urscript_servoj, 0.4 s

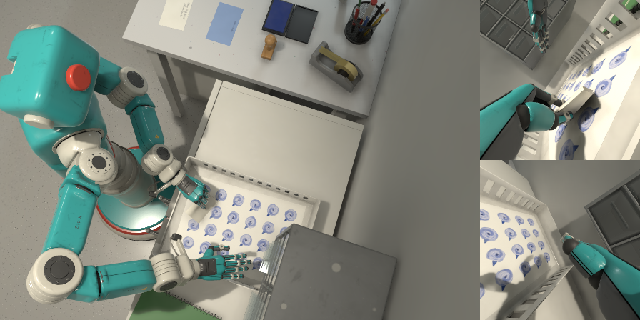R joints 59 136 -87 122 78 -7 25, 198 -425 911, 20 -8 -98, 92 -34 21, 26, tips 36 58 49, 17 90 70, 3 98 70, -11 90 69, -26 83 53. L joints 45 -17 -90 82 -8 -42 50, 217 -278 828, 23 -48 -85, -35 77 -53, 0, tips 10 -25 83, 15 -34 83, 4 -29 44, -6 -27 39, -14 -27 36. Torso joints 303. Camera 231 -449 1945, 11 20 -97, 90 -44 0
servoj([1.0269, 2.3685, -1.5203, 2.1298, 1.3619, -0.1294, 0.4448]) # right
rq_move(151) # right
set_thumb([0.036, 0.058, 0.049]) # right
set_index([0.017, 0.090, 0.070]) # right
set_middle([0.003, 0.098, 0.070]) # right
set_ring([-0.011, 0.090, 0.069]) # right
set_little([-0.026, 0.083, 0.053]) # right
servoj([0.7834, -0.3039, -1.5706, 1.4381, -0.1316, -0.7301, 0.8714]) # left
rq_move(255) # left
set_thumb([0.010, -0.025, 0.083]) # left
set_index([0.015, -0.034, 0.083]) # left
set_middle([0.004, -0.029, 0.044]) # left
set_ring([-0.006, -0.027, 0.039]) # left
set_little([-0.014, -0.027, 0.036]) # left
set_torso([0.303])

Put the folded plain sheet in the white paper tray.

servoj([1.0288, 2.3694, -1.5210, 2.1315, 1.3599, -0.1309, 0.4460]) # right
rq_move(153) # right
set_thumb([0.036, 0.058, 0.048]) # right
set_index([0.016, 0.090, 0.069]) # right
set_middle([0.003, 0.098, 0.071]) # right
set_little([-0.026, 0.083, 0.054]) # right
rq_move(182) # left
set_thumb([0.010, -0.011, 0.081]) # left
set_index([0.010, -0.050, 0.082]) # left
set_middle([0.004, -0.029, 0.049]) # left
set_ring([-0.006, -0.027, 0.041]) # left
set_little([-0.014, -0.026, 0.037]) # left
